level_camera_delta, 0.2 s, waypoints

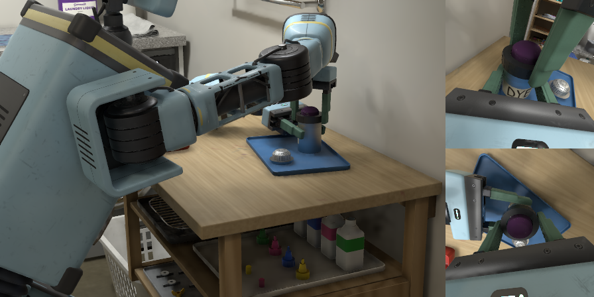R 196 455 1703, -1 100 1, 87 1 -49, 65. L 197 491 1701, 55 20 -81, -83 0 -56, 55. Base. Camera 543, -1 30 95, 100 2 0

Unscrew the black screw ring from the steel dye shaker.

R500500500499501500512 L500500501500500501490 B500500500
